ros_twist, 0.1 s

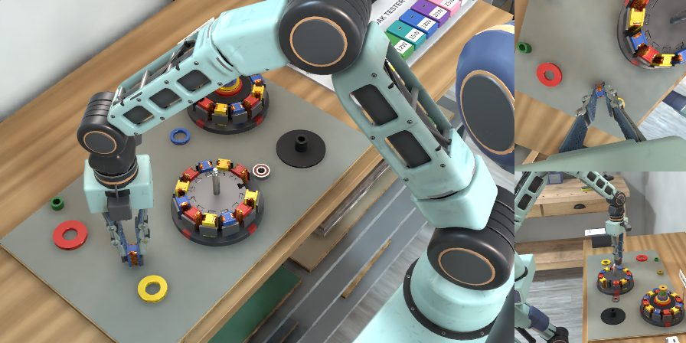R 492 211 67, 0 0 -100, -69 -73 0, 19. Base. Camera -117 623 1106, 41 -49 -77, -77 -64 0

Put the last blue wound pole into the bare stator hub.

twist: {linear: {x: -0.019, y: -0.016, z: 0.055}, angular: {x: 0.00, y: 0.00, z: 0.00}}
gripper: {position: 0.000}
cmd_vel: {linear: {x: 0.000, y: 0.000}, angular: {z: 0.00}}
